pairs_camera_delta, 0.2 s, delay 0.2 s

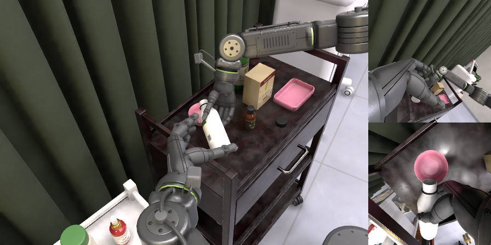R 67 -3 876, -39 88 -28, 27 40 88, 40, tips 18 10 105, 17 63 105, 2 62 110, -11 61 102, -24 51 92. L 47 18 563, 75 -39 53, 66 52 -55, 80, tips 13 7 104, 18 -86 105, 4 -86 105, -11 -86 102, -23 -84 88. Camera 1440, -8 -68 -73

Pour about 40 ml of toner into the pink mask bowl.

R: position x=-1 y=-2 z=-1 rotation rx=-1.2 ry=+0.4 rz=-0.2 grip=-15 thumb thumb_x=-1 thumb_y=+40 thumb_z=-13 index index_x=+0 index_y=-17 index_z=-5 middle middle_x=+2 middle_y=-25 middle_z=-10 ring ring_x=+1 ring_y=-4 ring_z=-1 little little_x=+0 little_y=+0 little_z=+0 | L: position x=+0 y=+0 z=+0 grip=+1 thumb thumb_x=+0 thumb_y=+1 thumb_z=+1 index index_x=+0 index_y=+0 index_z=+0 middle middle_x=+0 middle_y=+0 middle_z=+0 ring ring_x=+0 ring_y=+1 ring_z=+0 little little_x=+0 little_y=-1 little_z=-1
